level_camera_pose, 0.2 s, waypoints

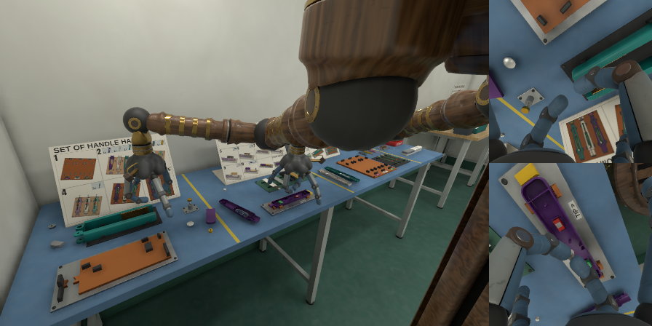R 216 481 834, 0 100 0, -68 0 -73, 6, tips 0 -13 162, 121 0 174, 0 12 162, -122 0 174. L -325 430 672, 0 100 0, -72 0 -69, 18, tips 0 19 163, 146 0 157, 0 -19 163, -142 0 161. Base. Camera 1339, 1 39 92, 100 -2 0
R554620459500600500432500427006t500500500i500500500m500500500r500500500 L419608418500600500428500431018t500500500i500500500m500500500r500500500 B500500500

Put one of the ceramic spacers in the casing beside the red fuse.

R554621459500600500432500427000t500502498m500496497 Lr496500496
